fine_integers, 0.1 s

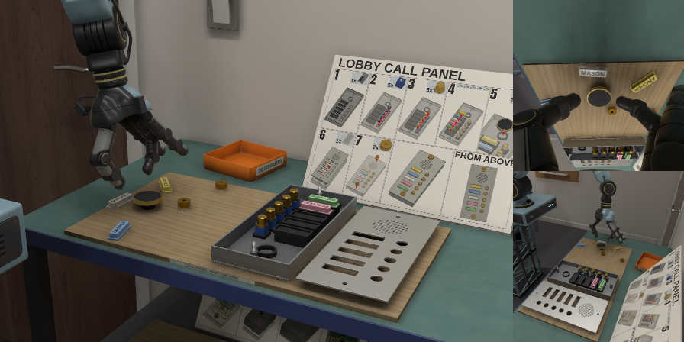R 602 26 73, 1 -20 -98, 100 -8 3, 60, tips 0 -42 167, 30 123 159, 0 41 169, -30 122 159. Camera -432 -747 557, 84 41 -35, 44 -90 1
60156,2553,7321,21980,20148,-1858,5980,0,-4238,16692,3034,12281,15875,0,4072,16902,-3034,12248,15902

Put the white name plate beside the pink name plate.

59670,4833,5407,22049,20125,-1980,5974,0,-4254,16718,3034,12504,15660,0,4122,16936,-3034,12537,15620
